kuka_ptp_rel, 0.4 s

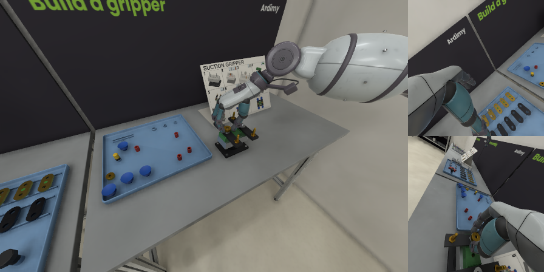R joints 138 70 -101 120 116 -55 -31, 606 -213 127, 2 4 -100, 27 96 4, 21, tips 21 37 153, 34 79 155, 9 78 155. L joints 44 82 37 115 88 -104 21, 506 547 357, 0 0 -100, -100 0 0, 119, tips 21 14 152, 30 -130 154, 6 -130 154. Torso joints 364. Base. Head -15 42. Camera 238 -21 441, 72 -19 -67, -26 -97 0

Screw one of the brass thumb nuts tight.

R: PTP_REL {A1 4.93, A2 2.36, A3 -4.07, A4 8.94, A5 -26.17, A6 3.07, A7 43.85}
R: GRIP(2.9)
R: SET_thumb({thumb_x 0.7, thumb_y 12.2, thumb_z -3.1})
R: SET_index({index_x -0.4, index_y -7.1, index_z -1.0})
R: SET_middle({middle_x 0.1, middle_y -6.6, middle_z -2.0})
L: PTP_REL {A1 0.01, A2 0.12, A3 -0.07, A4 -0.09, A5 0.06, A6 0.10, A7 -0.01}
